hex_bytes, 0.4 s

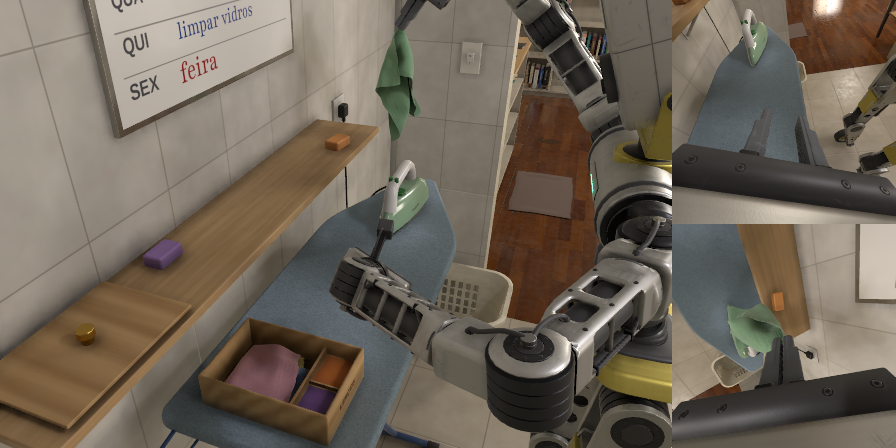R 139 223 1251, -49 85 21, -77 -53 34, 2. L 81 574 813, 30 50 81, 80 33 -50, 30. Base. Camera 1653, -1 50 87, 100 2 0

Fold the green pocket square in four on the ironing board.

9E06488029398087BDF9686782D87884195974DB95800800800
